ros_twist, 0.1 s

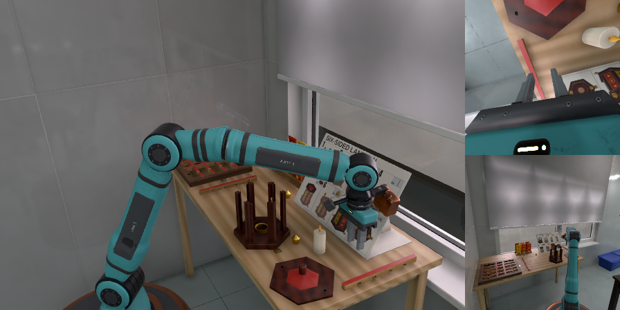R 618 -572 117, 0 1 -100, 21 98 1, 33. Base. Camera -173 -1218 833, 48 78 -40, 84 -54 -6

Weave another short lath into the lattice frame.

twist: {linear: {x: -0.006, y: -0.067, z: -0.046}, angular: {x: 0.00, y: -0.01, z: 0.09}}
gripper: {position: 0.033}
cmd_vel: {linear: {x: 0.000, y: 0.000}, angular: {z: 0.00}}
